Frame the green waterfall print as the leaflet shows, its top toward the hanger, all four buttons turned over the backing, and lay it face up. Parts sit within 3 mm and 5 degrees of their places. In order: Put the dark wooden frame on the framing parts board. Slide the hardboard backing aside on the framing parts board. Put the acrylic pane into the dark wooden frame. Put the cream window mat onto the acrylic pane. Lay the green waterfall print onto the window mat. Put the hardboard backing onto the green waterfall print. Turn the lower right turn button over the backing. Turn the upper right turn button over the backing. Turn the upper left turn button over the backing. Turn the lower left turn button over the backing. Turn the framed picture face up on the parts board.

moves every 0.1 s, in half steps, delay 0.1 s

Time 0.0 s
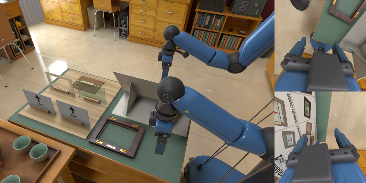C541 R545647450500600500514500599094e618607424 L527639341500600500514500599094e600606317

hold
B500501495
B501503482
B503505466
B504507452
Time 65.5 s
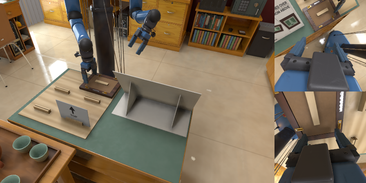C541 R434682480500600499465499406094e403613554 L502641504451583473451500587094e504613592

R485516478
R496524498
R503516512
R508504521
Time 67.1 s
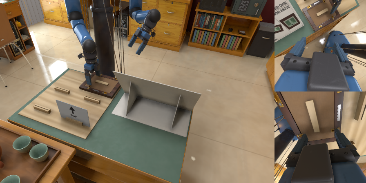C541 R444683476500600499465499406094e409611544 L502641504451583473451500587094e504613592

R582500450
R579498451
R573498455
R564500462
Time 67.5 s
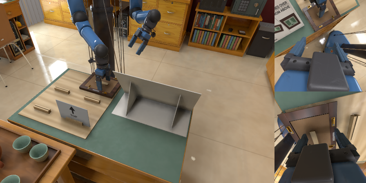C541 R462683464499600500465499406094e422604528 L502641503451583473451500587094e504613592

R540512478
R515524496
R503518512
R504504521
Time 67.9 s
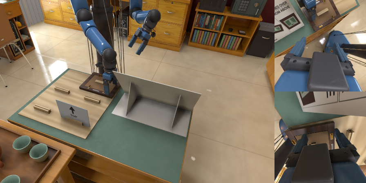C541 R470686461499600500465500406094e426601523 L502641503451583473451500587094e504613592

R504500526
R500500526
R494500524
R491500520
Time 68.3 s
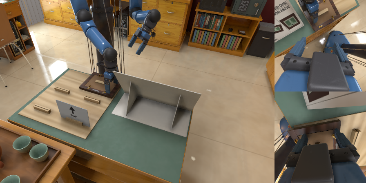C541 R470686466500600499465499406094e424604528 L502641503451583473451500587094e504613592

R489500515
R490498509
R497484503
R507472503
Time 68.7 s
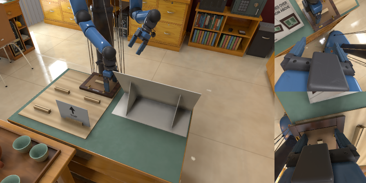C541 R468686469500600499465499406094e422605531 L502641503451583473451500587094e504613592

R521480518
R528494536
R530500541
R527502538
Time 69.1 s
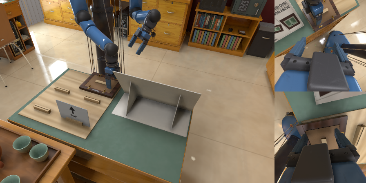C541 R473683474500600499465499406094e423606534 L502641503451583473451500587094e504613592

R514516523
R503526503
R497518488
R492506479
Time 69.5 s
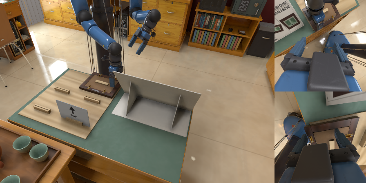C541 R476686477500600499465499406094e424606534 L502641504451583473451500587094e504613592

R488500477
R484498480
R482498486
R480498491
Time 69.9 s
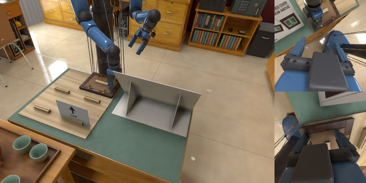C541 R473687473500600500465500406094e423605532 L502641503451583473451500587094e504613592

R482500497
R487498499
R496484500
R500472500500500500460
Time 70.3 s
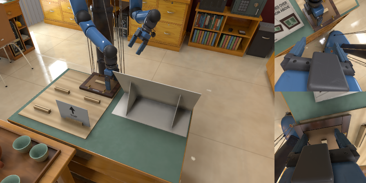C541 R470686472500600500465500406094e422606533 L502641503451583473451500587094e504613592

R478480506500500500460
R449492513500500500460
R434498517
R436498518
